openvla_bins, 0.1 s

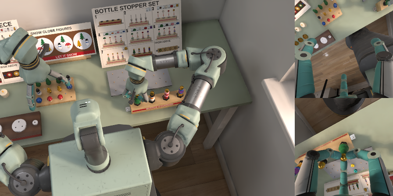R -46 -8 1364, -3 47 88, -73 -61 30, 13, tips 0 -15 131, 13 7 132, -12 7 132. L -361 -37 1074, -3 47 88, 98 -18 13, 142, tips 0 82 147, 71 -41 147, -71 -41 147. Base. Camera 1315, 3 -47 -88

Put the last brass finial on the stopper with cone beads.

128 128 128 126 149 167 0 128 129 126 128 128 128 128 126 128 128 128 128 128 128 128 255 128 128 128 128 128 128 128 128 128 128 128 128
